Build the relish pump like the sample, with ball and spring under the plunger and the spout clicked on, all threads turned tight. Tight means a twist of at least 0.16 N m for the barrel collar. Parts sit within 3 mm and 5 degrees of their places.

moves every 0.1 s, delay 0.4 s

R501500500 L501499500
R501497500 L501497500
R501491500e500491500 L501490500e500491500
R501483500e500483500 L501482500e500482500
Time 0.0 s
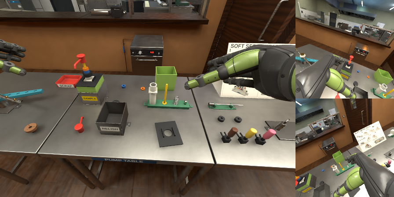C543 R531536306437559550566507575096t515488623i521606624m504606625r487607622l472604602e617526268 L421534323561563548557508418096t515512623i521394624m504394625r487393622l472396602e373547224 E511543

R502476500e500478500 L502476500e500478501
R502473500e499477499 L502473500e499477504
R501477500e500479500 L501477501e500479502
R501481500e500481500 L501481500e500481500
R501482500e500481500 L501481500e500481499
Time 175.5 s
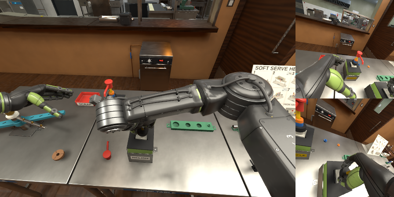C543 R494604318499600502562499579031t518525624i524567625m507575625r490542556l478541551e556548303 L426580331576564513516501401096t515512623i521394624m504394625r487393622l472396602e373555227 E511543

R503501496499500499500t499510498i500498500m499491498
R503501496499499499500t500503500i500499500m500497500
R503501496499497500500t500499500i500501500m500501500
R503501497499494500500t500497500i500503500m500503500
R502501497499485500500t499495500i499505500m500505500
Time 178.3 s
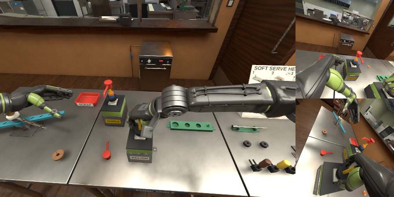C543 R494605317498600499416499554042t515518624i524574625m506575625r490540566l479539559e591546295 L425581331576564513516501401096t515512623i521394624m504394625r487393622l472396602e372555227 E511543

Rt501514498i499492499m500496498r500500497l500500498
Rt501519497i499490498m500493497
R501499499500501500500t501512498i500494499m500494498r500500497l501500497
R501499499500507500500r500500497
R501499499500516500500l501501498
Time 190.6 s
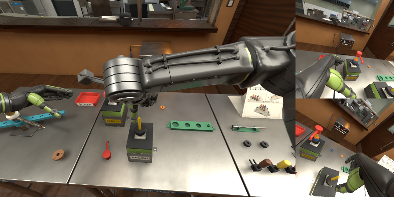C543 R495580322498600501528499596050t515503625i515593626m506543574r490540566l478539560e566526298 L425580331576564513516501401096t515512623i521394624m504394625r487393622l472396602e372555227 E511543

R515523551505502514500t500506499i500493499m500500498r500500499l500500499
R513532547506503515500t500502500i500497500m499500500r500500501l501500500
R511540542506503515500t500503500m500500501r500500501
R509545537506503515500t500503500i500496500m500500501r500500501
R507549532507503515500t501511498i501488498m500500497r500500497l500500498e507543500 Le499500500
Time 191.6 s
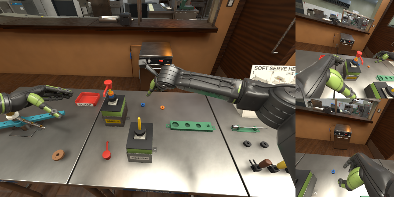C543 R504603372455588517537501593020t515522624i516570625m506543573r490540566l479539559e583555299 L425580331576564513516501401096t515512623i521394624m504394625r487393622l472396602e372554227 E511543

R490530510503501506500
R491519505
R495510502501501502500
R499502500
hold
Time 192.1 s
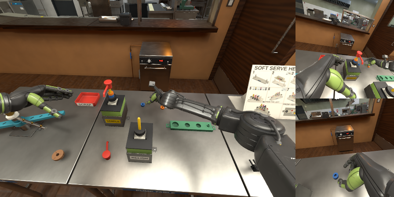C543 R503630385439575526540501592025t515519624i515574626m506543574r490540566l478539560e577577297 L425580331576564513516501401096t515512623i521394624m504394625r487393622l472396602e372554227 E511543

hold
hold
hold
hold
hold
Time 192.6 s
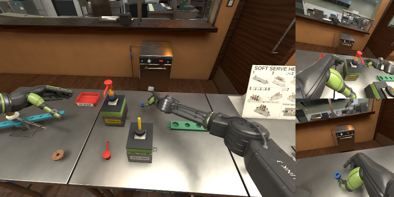C543 R500636387436572528541501591025t515519624i515574626m506543574r490540566l478539560e572582297 L425581331576564513516501401096t515512623i521394624m504394625r487393622l472396602e372554227 E511543

hold
hold
R500498499
R500498500
hold
R501498499
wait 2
R498503500
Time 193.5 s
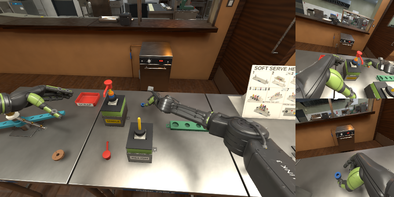C543 R500636387436572527541501591025t515519624i515574626m506543574r490540566l478539560e572582297 L425581331576564513516501401096t515512623i521394624m504394625r487393622l472396602e372554227 E511543

R494508501
R489513503
R486516505500500499500
R487514504
R492509502500500500500e481509497
hold
R501500499
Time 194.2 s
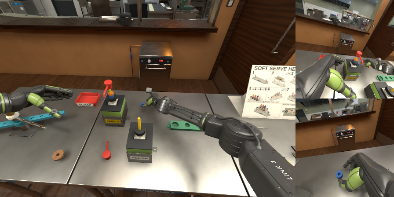C543 R497639388436572527541501591025t515519624i515574626m506543574r490540566l478539560e567584297 L425581331576564513516501401096t515512623i521394624m504394625r487393622l472396602e372554227 E511543

R501498499
hold
hold
hold
hold
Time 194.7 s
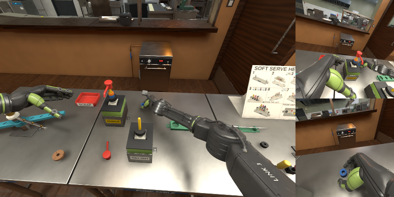C543 R493644390436572527541501591025t515519624i515574626m506543574r490540566l478539560e560587296 L425581331576564513516501401096t515512623i521394624m504394625r487393622l472396602e372554227 E511543

hold
Rt500505501i500494500
hold
Rt500505500i500494500
Rt500506500i500494500
Rt500506500i500494500
Ri500494500
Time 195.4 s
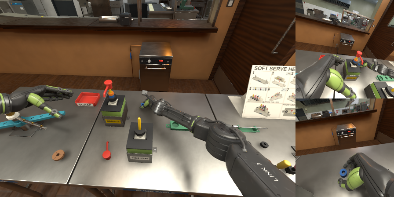C543 R493644390436572527541501591021t515521625i515572626m506543574r490540566l478539560e560587296 L425581331576564513516501401096t515512623i521394624m504394625r487393622l472396602e372554227 E511543

Rt500505500i501494500
Rt500504499i501495499r500500499
Rt500509497i501492497m500500497r500500497l501501498
Rt501512496i501488496
Rm500500497r500500497l501500497
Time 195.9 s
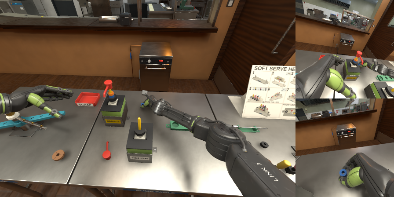C543 R493644390436572527541501591011t515528625i515564626m506543574r490540566l478539560e560587296 L425581331576564513516501401096t515512623i521394624m504394625r487393622l472396602e372554227 E511543

Rt501513497i502488497m500500497r500500497l500500498
Ri502488496m500500497r500500497l500500498
Rt501512497m500500497r500500497l500500498
hold
R501496499m500500497r500500497l501501498
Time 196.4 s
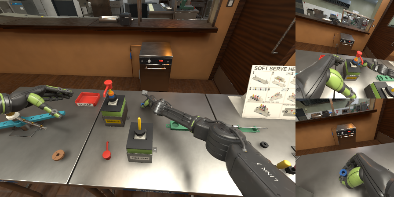C543 R493644390436572527541501591009t515529624i515563626m506544571r490540563l479539557e560587296 L425581331576564513516501401096t515512623i521394624m504394625r487393622l472396602e372554227 E511543

R501490499
R501481496500499500500m500500497r500501498l500501498
R500470492500498500500
R501461484500495500500m500501498r499501499l500501498
R502454474500492500500e536477503
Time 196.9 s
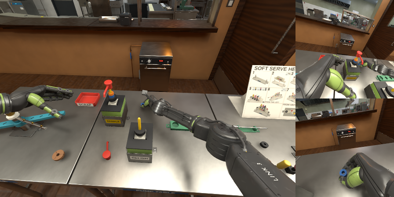C543 R493643390436572527541501591009t515529624i515563625m507544567r490540559l479540554e560587296 L425581331576564513516501401096t515512623i521394624m504394625r487393622l472396602e372554227 E511543

R502453466500491500500m500501498r500501499l500501499e539474500
R501454460500489500500e536475498
R501456457500487501500e535475495
R501457457499486501500r499501499e531474494
R501458456499486500500e528472493
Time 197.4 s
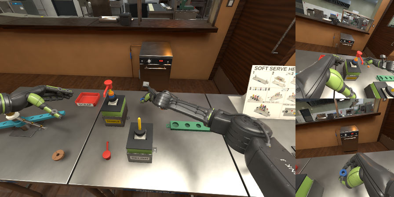C543 R493624381435572522533501594010t515529624i515563625m507545564r490541557l479542551e573580297 L425581331576564513516501401096t515512623i521394624m504394625r487393622l472396602e372554227 E511543

R501459455500486500500e525471492
R501460454500486500500e522473491
R501460453500486500500e520473490
R501462453499487500500e519474489 Le499503501
R500464454499488501500e516475489
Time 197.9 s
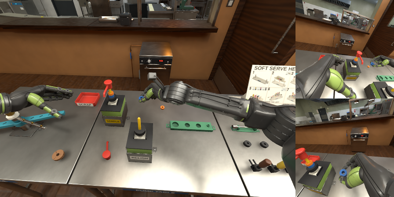C543 R494601358431572507510501599010t515529624i515563625m507545562r490542556l478542551e591566295 L425580331576564513516501401096t515512623i521394624m504394625r487393622l472396602e372554227 E511543

R500469456500489500500
R500475462500492500500
R501487467499494500500
R500501471499495501500
R500510479500496501500
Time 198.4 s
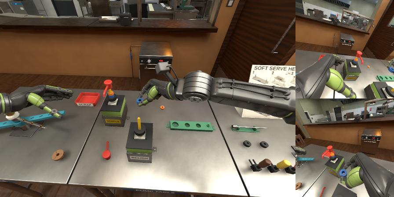C543 R494581333431572491487501599010t515529624i515563625m507545562r490542556l478542551e603552289 L425580331576564513516501401096t515512623i521394624m504394625r487393622l472396602e371555227 E511543

R500513490
R501510497
hold
hold
hold
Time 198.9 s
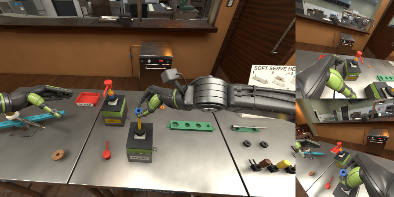C543 R494580318433572484478501598010t515529624i515563625m507545562r490542556l478542551e607550285 L425580331576564513516501401096t515512623i521394624m504394625r487393622l472396602e371555227 E511543

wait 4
R500503499499500499500
R500506499498500499500
R500507499
R500507499
R501510499500500499500
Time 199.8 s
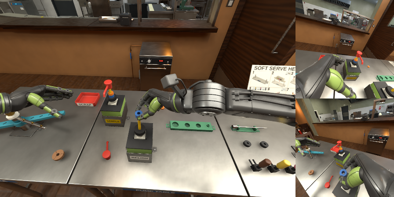C543 R494582318433572484478501598010t515529624i515563625m507545562r490542556l478542551e608552285 L425581331576564513516501401096t515512623i521394624m504394625r487393622l472396602e371555227 E511543

R501514498e499505502
R501520498e500511500
R501525498e499517500
R502524499e500518499
R502520498e499516499
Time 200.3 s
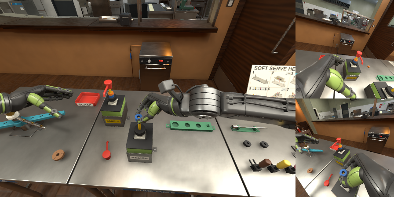C543 R494587318434573483478503597010t515529624i515563625m507545562r490542556l478542551e607554286 L425581331576564513516501401096t515512623i521394624m504394625r487393622l472396602e371555227 E511543

R501513498t502513497r500501500e501509499
R501508498
R501503499
hold
hold
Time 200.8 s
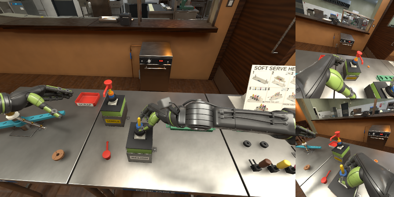C543 R494599318434573482478503597010t515529624i515563625m507545562r490542556l478542551e607562285 L425581331576564513516501401096t515512623i521394624m504394625r487393622l472396602e371555227 E511543

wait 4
Rt501506499i501494499
Rt501500500i500499500
Rt500498500i500502500
Rt500496500i500504500
Rt500491500i500509500m500500502r500499502l500499501
Rt500493500m500499506r500500504l500500503
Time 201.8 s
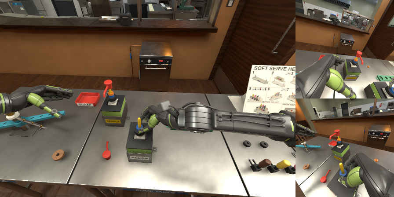C543 R494601318434573483478503597010t516529625i515563625m507545562r490543556l478542551e607563285 L425581331576564513516501401096t515512623i521394624m504394625r487393622l472396602e371555227 E511543

Rr500499504l500499503
Rm500500506l501498506
Rt499500500m500500506r500497504
Rr500498504l500500503
Rm500499503r500499505l500500502
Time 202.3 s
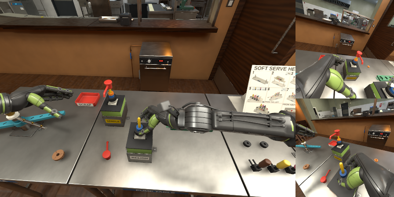C543 R494601318434573483478503597022t516521625i515572626m507545565r490542558l478541552e607563285 L425581331576564513516501401096t515512623i521394624m504394625r487393622l472396602e371555227 E511543

Rr500500502
Rr500500502
hold
hold
R505495500
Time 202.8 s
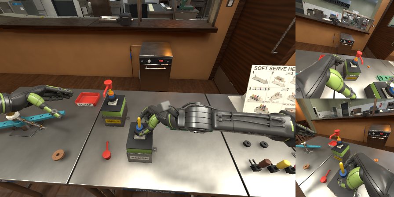C543 R494601318434573483478503597024t515520625i515573626m507544573r490540564l478540558e607563285 L425581331576564513516501401096t515512623i521394624m504394625r487393622l472396602e371555227 E511543

R509489501
R515477502
R518467502
R512460501
R505459499e502472497
R501468499e499476499
R500480499
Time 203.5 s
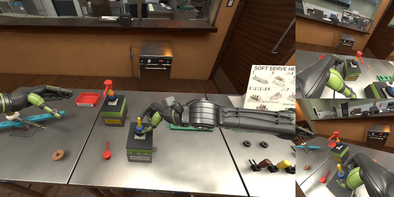C543 R497596319434573483478503598024t515520625i515573626m507543574r490540566l478540559e610559283 L425581331576564513516501401096t515512623i521394624m504394625r487393622l472396602e372555227 E511543

R500491499
hold
R502499499
hold
B499501500
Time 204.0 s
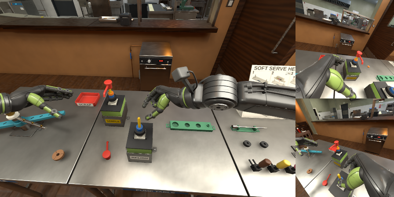C543 R500579319434573483478503597024t515520625i515573626m507543574r490540566l478540559e612547281 L425581331576564513516501401096t515512623i521394624m504394625r487393622l472396602e372555227 E511543

B493507500
B482517500
B474525500
B472526500
B479519500
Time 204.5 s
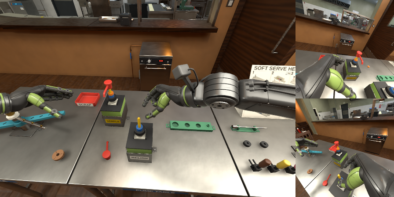C543 R500578319434573483478503597024t515520625i515573626m507543574r490540566l478540559e611547281 L425581331576564513516501401096t515512623i521394624m504394625r487393622l472396602e371555227 E511543

B490508500
hold
hold
hold
hold
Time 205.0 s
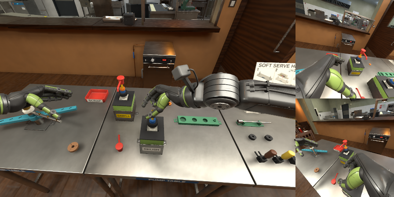C542 R501578319435574483478503597024t515520625i515573626m507543574r490540566l478540559e614547283 L425581331576563513516501401096t515512623i521394624m504394625r487393622l472396602e374555228 E511543

hold
hold
hold
hold
hold
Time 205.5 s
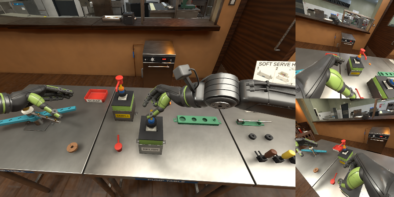C543 R500579319434573482478503597024t515520625i515573626m507543574r490540566l478540559e610547280 L424581331575564513516501401096t515512623i521394624m504394625r487393622l472396602e370555226 E511543

R504500504500501500500t500499500i500501500 L506498501
R507500508500502500500 L510496502500501500500
R513499517500504500500 L520493504500503500500
R520498525500507500500 L531491507500504500500
R529495534501511500500 L542488510500506501500
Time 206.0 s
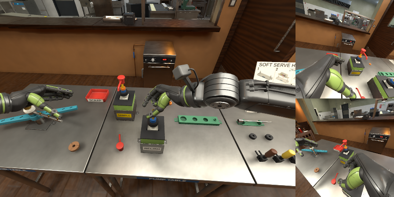C543 R500578319434573483478503597024t515520625i515573626m507543574r490540566l478540559e612547281 L425581331576564513516501401096t515512623i521394624m504394625r487393622l472396602e371555227 E511543

R535495541501514500500e505498494 L550486512500509501500
R536500543500517500500e505499495 L552486514500510500500
R535507542500519501500e501504499 L553485514501511500500
R534517540501520500500e500510501 L552485513501511500500
R532525537501521500500 L551485512500509500500
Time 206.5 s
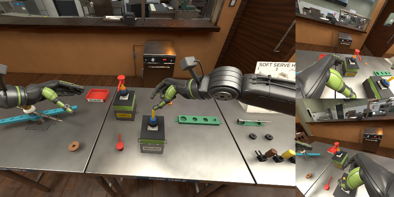C543 R509578331433573490489503599025t515519625i515574626m507543574r490540566l478540559e614548279 L438577335576564508509501400096t515512623i521394624m504394625r487393622l472396602e370553238 E511543

R529533534501522500500 L544487511500507501500
R526537532501522500500 L535489508501505501500
R523541529501522500500 L524492505501503500500
R519544527501522500500e485527512 L514495502
R516547525501521500500e480529514 L506497500
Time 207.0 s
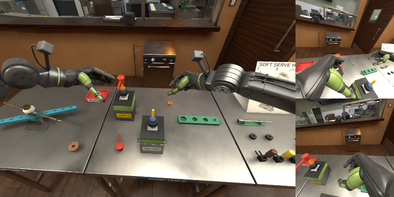C543 R527585355433573514524503597025t515519625i515574626m507543574r490540566l478540559e615551278 L466570342576564492490500401096t515512623i521394624m504394625r487393622l472396602e373554268 E511543

R513549524501520500500e477530514
R510551523500518500500
R507550522500516500500 L501499498
R503543519501512500500
R499535515501509500500e472520510
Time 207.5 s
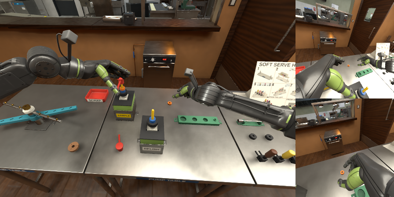C543 R539608373444573540560502580025t515519625i515574626m507543574r490540566l478540559e608566283 L478566345575565488484501401096t515512623i521394624m504394625r487393622l472396602e378554280 E511543

R498523510500506500500
R498513505500504500500
R499505502
hold
hold
